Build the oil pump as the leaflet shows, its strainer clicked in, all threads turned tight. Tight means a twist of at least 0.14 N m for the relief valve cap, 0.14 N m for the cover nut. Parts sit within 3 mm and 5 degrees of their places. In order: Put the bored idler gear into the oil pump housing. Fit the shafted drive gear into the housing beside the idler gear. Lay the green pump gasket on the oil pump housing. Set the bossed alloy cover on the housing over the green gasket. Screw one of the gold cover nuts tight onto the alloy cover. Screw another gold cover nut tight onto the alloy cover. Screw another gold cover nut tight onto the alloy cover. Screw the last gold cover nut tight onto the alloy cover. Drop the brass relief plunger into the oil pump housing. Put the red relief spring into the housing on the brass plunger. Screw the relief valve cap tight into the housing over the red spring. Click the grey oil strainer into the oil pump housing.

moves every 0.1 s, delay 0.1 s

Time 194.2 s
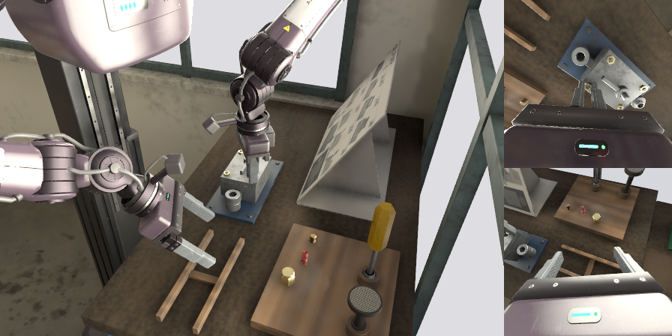C537 R482634376568573506509500400098e387548322 L500645433500600500467500594012e550534470

L500498501499444500500
L500498501500444500500
L500499501500443500500
L500499501500443500500e499508508
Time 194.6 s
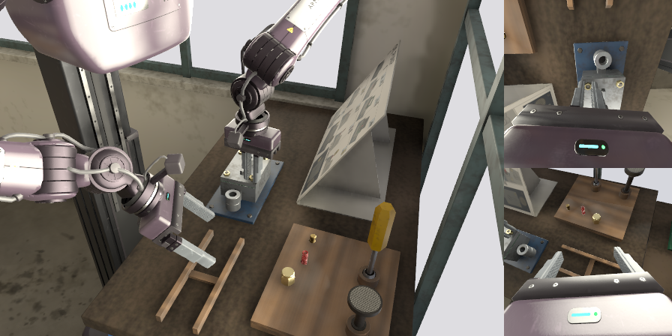C537 R482634376568573506509500400098e387548322 L500645433500600500407500535012e550540476

L500499501500444500500
L500499501500444499500
L500499501500443499500
L500499501500443500500
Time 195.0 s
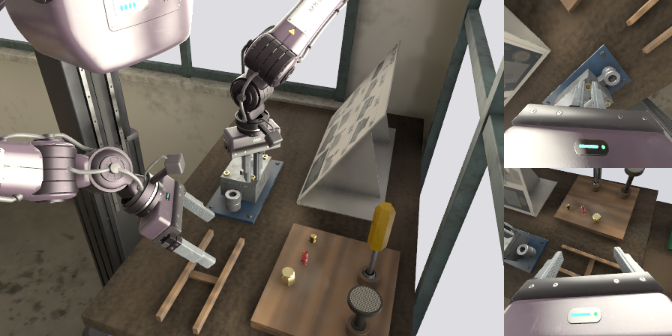C537 R482634376568573506509500400098e387548322 L500645433500600500413500451012e549545480

L500499501500443500500
L500499501500443500500e498507506
L500499501500444500500
L500499501500444500500
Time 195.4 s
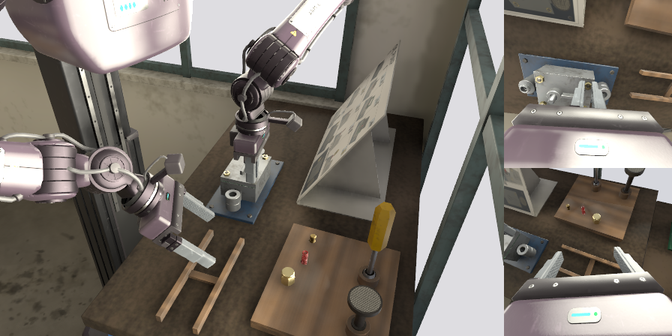C537 R482634376568573506509500400098e387548322 L500644433500600500482500402012e547550484

L500499501500443499500
L500499501500443500500e498503501
L500499501500444500500e501497498
L500499501500444500500
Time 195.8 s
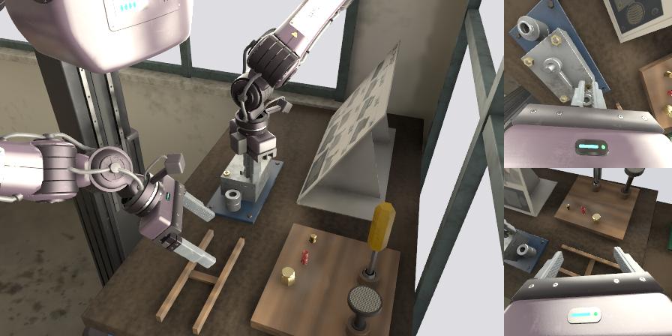C537 R482634376568573506509500400098e387548322 L500644433500600500564500423012e546553486

L500499501500443500500e500500500
L500499501500443500500e502495496
L500499501500444500500
L500499501500448500500
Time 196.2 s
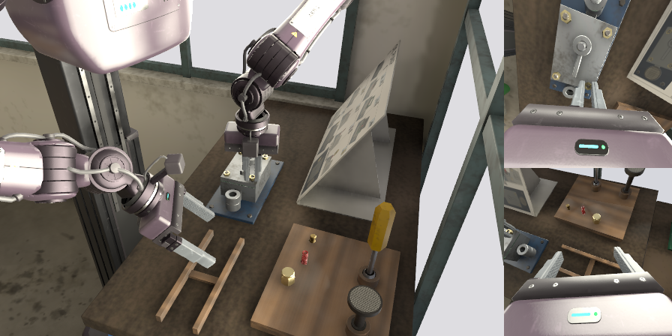C537 R482634376568573506509500400098e387548322 L500644433500600500600500499012e546552486

L500499501500468500500
L500499501500489500500
hold
hold
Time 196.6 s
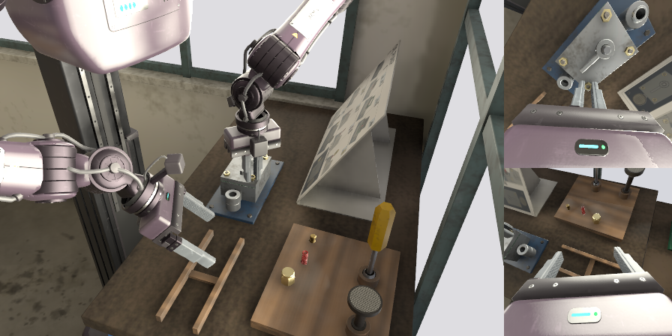C537 R482634376568573506509500400098e387548322 L500644433500600500592500538012e545555487

L500499501500524500500e502494495
L500499501500548500500
L500499501500556499500
L500499501500557499500e504490491
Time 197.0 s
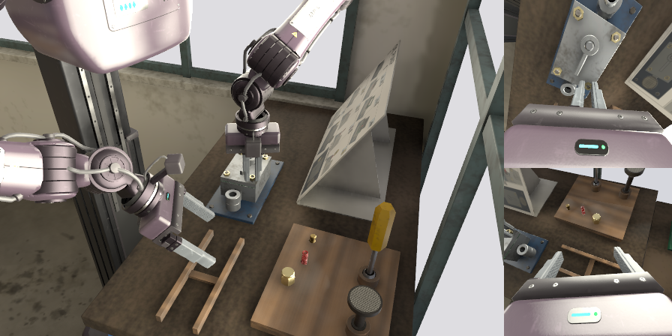C537 R482634376568573506509500400098e387548322 L500644433500600500600500494012e546553486

L500499501500557500500
L500499501500556500500
L500499501500556500500e504488491
L500499501500556500500
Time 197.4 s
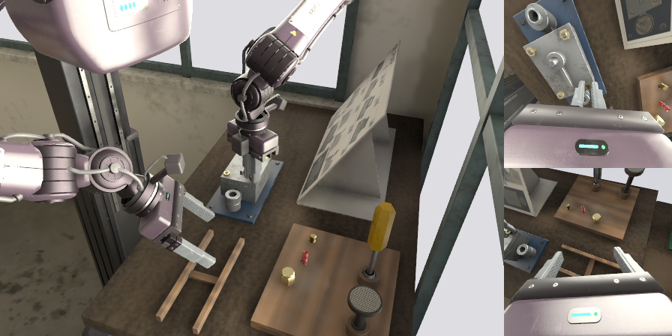C537 R482634376568573506509500400098e387548322 L500644433500600500560500420012e547549483

L500499501500556499500
L500499501500556500500
L500499501500556500500e503487491
L500499501499556500500
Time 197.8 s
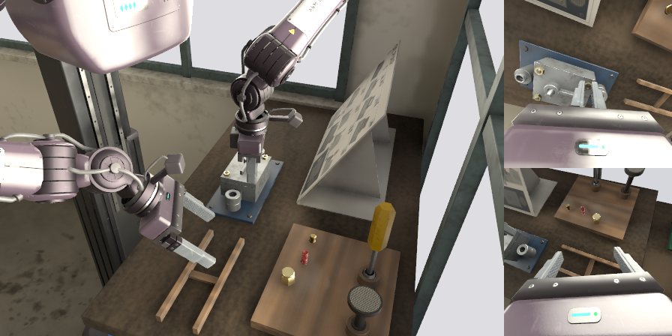C537 R483634376568573506509500400098e387548322 L500644433500600500468500405012e549543478

L500499501500556500500
L500499501500555500500e501486487
L500499501500555500500
L500499501500556500500
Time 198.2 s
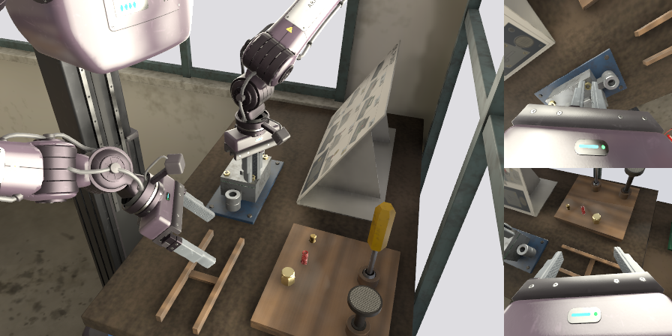C537 R482634376568573506509500400098e387548322 L500644433500600500412500452012e550539475

L500499501499556500500e500490494
L500499501500556500500e501496498
L500499501500555500500e500500500
L500499501500555500500e500501501
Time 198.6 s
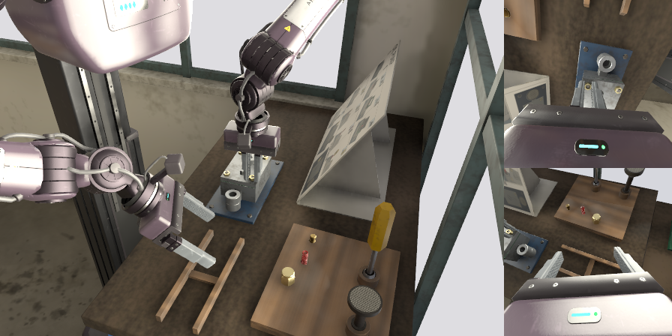C537 R482634376568573506509500400098e387548322 L500645433500600500407500536012e550535472

L500499501500556500500
L500499501500552500500e500500501
L500499501500532500500
hold
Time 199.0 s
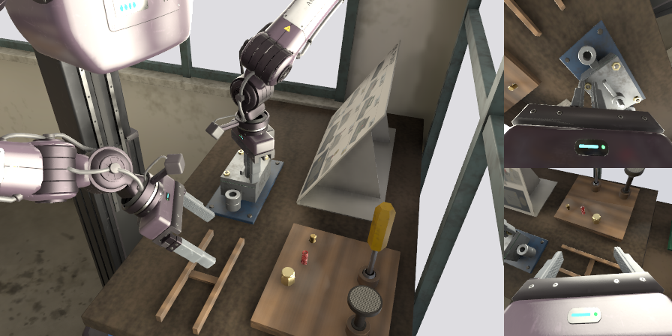C537 R482634376568573506509500400098e387548322 L500645433500600500459500591012e550535472

hold
hold
L500498501500500500513
hold
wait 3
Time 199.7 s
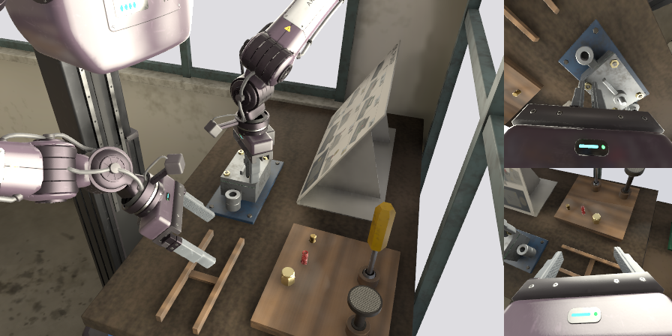C537 R482634376568573506509500400098e387548322 L501644432500600500462500593022e550535472

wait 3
L499500501
hold
L499500501
hold
L499500501
hold
hold
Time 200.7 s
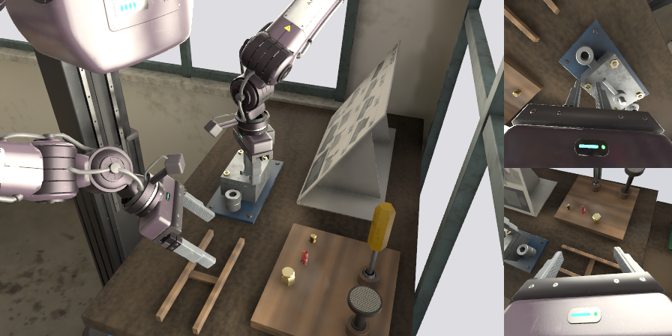C537 R482634376568573506509500400098e387548322 L500644433500600500462500593025e550536472

L499493501
L499486502
L500482502
L500480501
